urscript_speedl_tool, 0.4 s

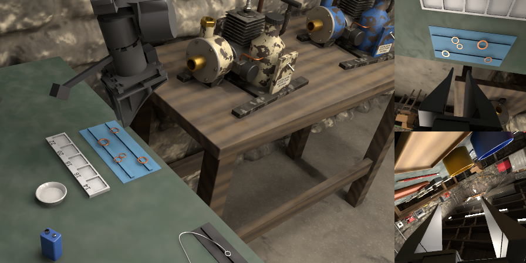R -85 467 133, 93 29 25, -17 -28 94, 75. L -71 498 694, 30 95 7, -50 9 86, 25. Camera 1399, 8 59 80, 99 -14 0

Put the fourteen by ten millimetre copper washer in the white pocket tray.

speedl(in_tool([0.000, 0.000, 0.000, 0.00, 0.00, 0.00]), a=5) # right
rq_move(0) # right
speedl(in_tool([0.012, -0.020, 0.064, -0.12, -0.02, 0.41]), a=5) # left
rq_move(171) # left
